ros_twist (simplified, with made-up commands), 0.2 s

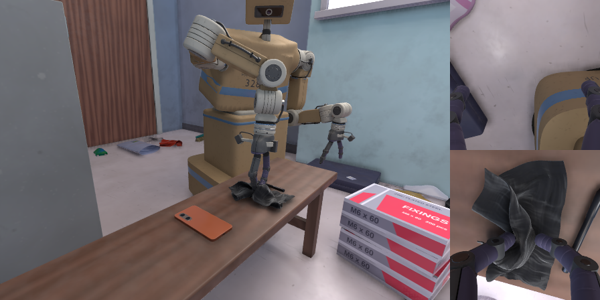R 509 -324 351, 7 -13 -99, -42 90 -14, 22, tips 0 -20 146, 0 19 147. L 341 280 272, -6 0 -100, 0 -100 0, 126, tips 0 75 146, 0 -74 147. Camera 980 -738 646, -81 51 -29, 53 85 1

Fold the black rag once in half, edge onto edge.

right_twist: {linear: {x: -0.046, y: 0.108, z: 0.012}, angular: {x: 0.20, y: 0.09, z: 0.00}}
right_gripper: {position: 0.023}
right_thumb: {thumb_x: 0.000, thumb_y: 0.000, thumb_z: 0.000}
right_index: {index_x: 0.000, index_y: 0.000, index_z: 0.000}
left_twist: {linear: {x: 0.000, y: 0.000, z: 0.000}, angular: {x: 0.00, y: 0.00, z: 0.00}}
left_gripper: {position: 0.126}
left_thumb: {thumb_x: 0.000, thumb_y: 0.000, thumb_z: 0.000}
left_index: {index_x: 0.000, index_y: 0.000, index_z: 0.000}
